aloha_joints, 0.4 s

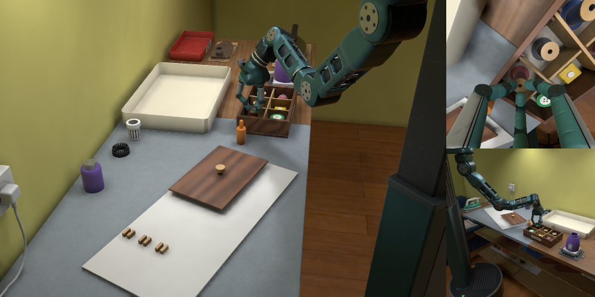R joints 13 35 73 35 -89 120, 596 -60 878, 0 -2 -100, -61 -79 1, 15, tips 0 -16 152, 15 8 153, -13 8 152. Torso joints 685. Base. Camera -535 822 1616, 70 -47 -53, -56 -83 -1
[0.233, 0.613, 1.280, 0.610, -1.558, 2.089, 0.10, 0.000, -0.016, 0.152, 0.015, 0.008, 0.153, -0.013, 0.008, 0.152, 0.685, 0.000, 0.000, 0.000]

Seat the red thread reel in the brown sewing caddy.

[0.233, 0.606, 1.240, 0.611, -1.519, 2.062, 0.01, 0.000, -0.007, 0.148, 0.002, 0.001, 0.146, 0.000, 0.001, 0.145, 0.685, 0.000, 0.000, 0.000]
